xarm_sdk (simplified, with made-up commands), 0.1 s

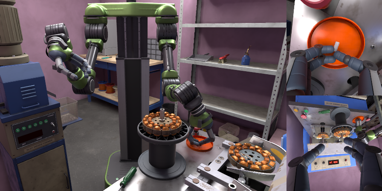R 699 -171 315, 39 69 -61, -87 49 0, 44, tips 0 -31 146, 12 30 147, -12 30 146. L 691 288 5, 0 0 -100, 42 91 0, 0, tips 0 8 130, 12 -9 131, -12 -3 129. Camera 1413 36 480, -94 3 -33, 3 100 0
right.set_servo_cartesian([699.0, -171.3, 315.5, 179.9, 52.3, -119.7])
right.set_gripper_position(294)
right.move_thumb(0.0, -30.9, 145.5)
right.move_index(11.5, 29.7, 146.5)
right.move_middle(-11.5, 30.0, 146.4)
left.set_servo_cartesian([690.8, 288.5, 5.1, -179.9, 0.2, 155.2])
left.set_gripper_position(0)
left.move_thumb(0.0, 7.5, 129.9)
left.move_index(11.5, -8.6, 131.4)
left.move_middle(-11.5, -3.3, 129.3)

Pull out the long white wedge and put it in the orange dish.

right.set_servo_cartesian([698.8, -171.4, 315.5, 179.9, 52.3, -119.7])
right.set_gripper_position(298)
right.move_thumb(0.0, -31.0, 145.5)
right.move_index(11.5, 30.7, 146.3)
right.move_middle(-11.5, 30.4, 146.6)
left.set_servo_cartesian([691.0, 288.1, 3.9, -180.0, 0.2, 155.1])
left.move_thumb(0.0, 2.5, 126.9)
left.move_index(11.5, -0.8, 127.2)
left.move_middle(-11.5, -2.9, 129.3)
